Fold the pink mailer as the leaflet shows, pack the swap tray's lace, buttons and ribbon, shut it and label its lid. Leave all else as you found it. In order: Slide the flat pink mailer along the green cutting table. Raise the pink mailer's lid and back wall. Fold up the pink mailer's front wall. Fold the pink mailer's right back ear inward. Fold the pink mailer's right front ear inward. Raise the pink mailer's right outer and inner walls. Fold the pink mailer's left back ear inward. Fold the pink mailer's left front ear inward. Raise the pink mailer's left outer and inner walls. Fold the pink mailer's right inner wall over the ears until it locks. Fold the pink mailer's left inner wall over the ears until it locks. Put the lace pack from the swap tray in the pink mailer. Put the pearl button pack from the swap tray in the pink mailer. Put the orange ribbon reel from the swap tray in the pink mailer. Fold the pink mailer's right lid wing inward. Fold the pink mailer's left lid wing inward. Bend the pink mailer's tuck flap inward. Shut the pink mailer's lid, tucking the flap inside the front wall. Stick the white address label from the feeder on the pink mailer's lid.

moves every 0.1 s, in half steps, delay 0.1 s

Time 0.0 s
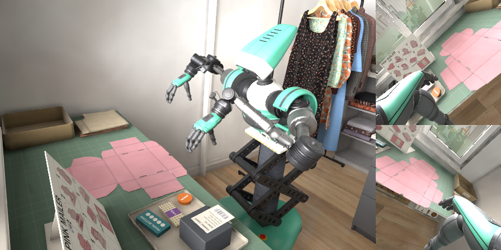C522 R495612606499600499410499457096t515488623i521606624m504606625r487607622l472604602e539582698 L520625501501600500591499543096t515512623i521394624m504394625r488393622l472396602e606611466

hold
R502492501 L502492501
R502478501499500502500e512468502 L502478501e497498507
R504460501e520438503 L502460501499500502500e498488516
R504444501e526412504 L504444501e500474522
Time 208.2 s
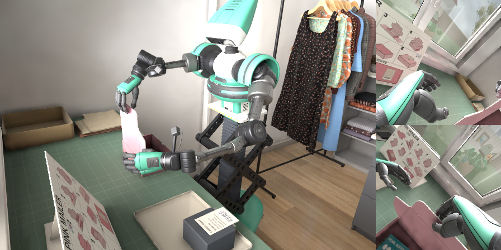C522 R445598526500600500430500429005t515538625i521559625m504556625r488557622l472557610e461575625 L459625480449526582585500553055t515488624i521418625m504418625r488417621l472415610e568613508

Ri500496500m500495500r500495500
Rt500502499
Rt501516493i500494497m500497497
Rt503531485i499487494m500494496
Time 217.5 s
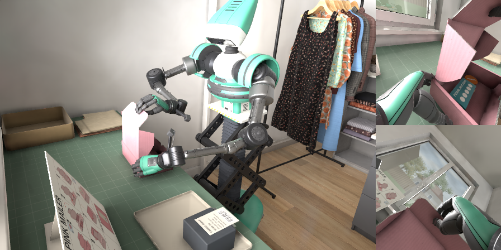C522 R455604532418530450487407466000t518545623i523558626m506554625r487551622l472552609e461596640 L467656510493571570600500510096t515510623i521395624m504396625r487395622l472397603e571618511

R512534505477498533500t501533480m499486492r502493497 Li500504501
R512538505477498533500 Li500504501
R506550502480500530500 Li500506502
R504560501485500524500 Li500507502
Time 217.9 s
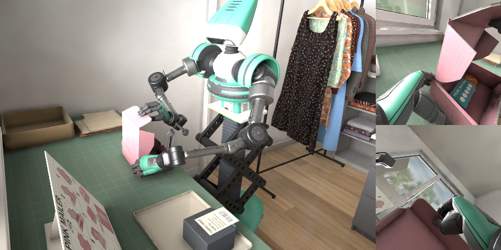C522 R457610534415503448509402480000t519545623i524558626m507554625r487551622l473551609e464602637 L467656511493571570600500510096t515510623i521396625m504396625r487395622l472397603e571618511

R503546500493498515500 Li500508502
Li500509502
Li500509502
Li500509502
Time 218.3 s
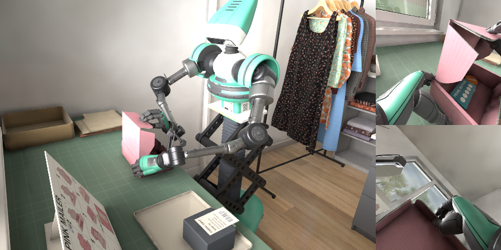C522 R458615534415494448516403484000t519544624i523557625m507554625r488549622l473551609e467605635 L467656510493571570599500510096t515510623i521399625m504396625r487395622l472397603e571618511

Li500510502
R500500500500500500500 Li500510502
Li499509502
hold
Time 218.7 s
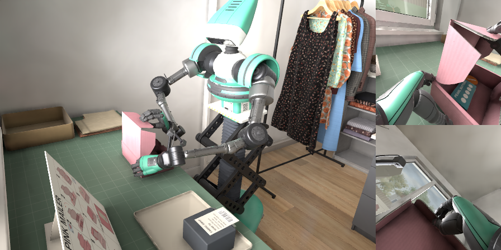C522 R458614534415493448517403485000t519544624i523557625m507554625r488549622l473551609e467604635 L467656510493571570599500510096t515510623i521403626m504396625r487395622l472397603e571618511

Li500507501
R500500500500500500500 Li500507501
Ri496480491m498485492r501495497 Li500506501
hold
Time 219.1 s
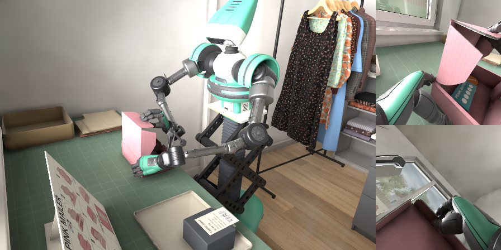C522 R458614534415493447517403485000t519544624i524557625m506553625r488549622l473551609e466604635 L467656510493571570599500510095t515510623i521405627m504396625r487395622l472397603e571618511

hold
Rm502490495r501493496 Li500504501
Rt500519492i497490496m502495498r501497498
Rt499500500i500499500m500499500r500500501
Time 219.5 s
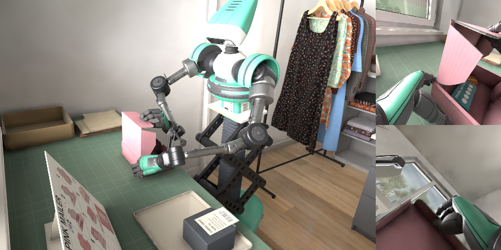C522 R458614534415493447517403485000t519544624i524557625m503553625r488549621l473551609e466604635 L467656510493571570599500510095t515510623i521405627m504396625r487395622l472397603e571618511

Rt500499500i501501500m499501500r500501500l500501500 Li500503500
Rt500499500i501501500r500501500l500502500 Li500502500
Rt500499499i500502499m500502499r500502500l500503500
Rt500498499i500502499m500502499r500503500l500504500
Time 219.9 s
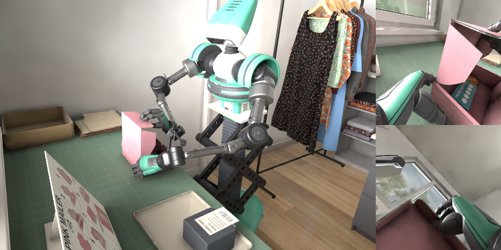C522 R458614534415493447517403485002t519542624i524561626m502556625r488552622l473553609e466604635 L467656510493571570600500510095t515510623i521404627m504396625r487395622l472397603e571618511

Rt499489500i500508499m500508499r499516501l500509500
Rt498489501i499507500m501508500r500513499
Rt497492501i498506500m502507500r500508499l500508500
Ri497502500r500500499l499505500
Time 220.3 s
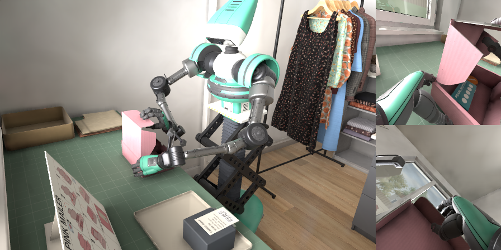C522 R458614534415493448517403485022t517531624i523570625m503566625r487565622l473562609e466604635 L467656510493571570600500510095t515510623i521404627m504396625r487395622l472397603e571618511

Ri497499500m502501500
Rm501498500
Ri499496500
Rm500496500
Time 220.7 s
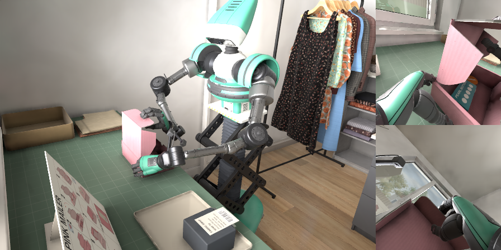C522 R458614534415493448517403485024t515530624i520571626m505567626r487565621l472565609e467604635 L467656510493571570600500510095t515510623i521404627m504396625r487395622l472397603e571618511

Ri500495499m500496499
Rm500496499
R502496501501498493500t500493500i500503499m500503499r500506500l500507500
R509488508500490479500t500488500i500510499m500510499r500511500l500513500
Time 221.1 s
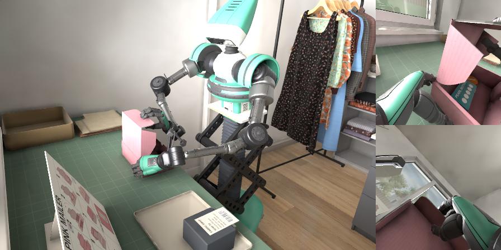C522 R458614534415495447516402485024t515529624i520570625m505566625r487566621l472567609e466604635 L467656510493571570600500510095t515510623i521404627m504396625r487395622l472397603e571618511

R518476513496482468500t500484500i500518500m500517499r500515500l500513500
R523466517494478464500t500483500i501522499m500521499r500517500l500517500
R523460517497480466500t500487500i501513500m499519499r500513500l501510501 Li500495499
R517460514502484467500i501502500m499506500 Li500491498
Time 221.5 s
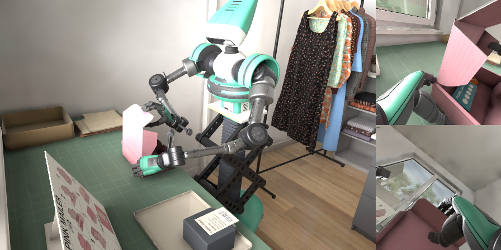C522 R462609536424512436495401487068t515509625i521593625m504590624r487586622l472588609e463602643 L468656511493571570600500510095t515510623i521405627m504396625r487395622l472397603e571618511

R513460509509490468500i500495501m500498501l500502500e482474527 Li500491498
R509460505519496469500i500495501m500495501e483470520
R506458502525500471500e484468513
R503458503527500471500e487468510
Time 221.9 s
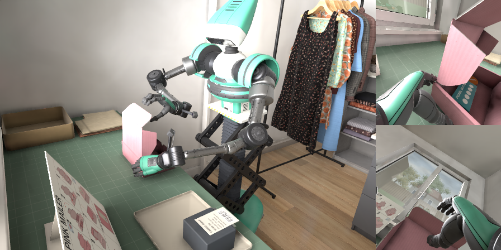C522 R465603537431532435477405479067t515506625i521588626m504588625r487588621l473588609e460598647 L467656510493571570600500510096t515510623i521396625m504396625r487395622l472397603e571618511

R502458501527500471500
R502458501529500469500
R497462497529500469500
R487470491530500471500
